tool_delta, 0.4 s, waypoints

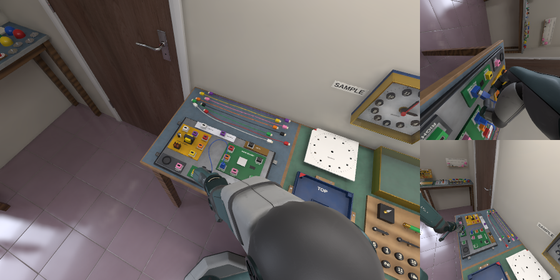R 6 704 287, 37 77 52, -89 12 45, 3, tips 19 33 107, 19 58 109, 7 44 65. Base. Head 77 58. Camera 742, 0 85 52, 100 0 0

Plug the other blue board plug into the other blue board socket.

R499506504497495502497t500504499i501496498m500500500 E499500
